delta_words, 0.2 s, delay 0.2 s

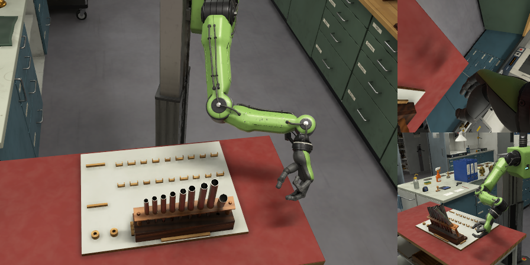R 347 1091 907, -68 38 -63, 71 55 -44, 34, tips 15 22 124, 23 71 125, 7 71 126, -10 40 66. Base. Camera 2167, 4 68 73, 100 -6 0

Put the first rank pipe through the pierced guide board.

R left 66 up 10 near 37 tipnear 2 cw 16 tipleft 3 close 1t500500500i500500500m500500500r499500500 B500500500
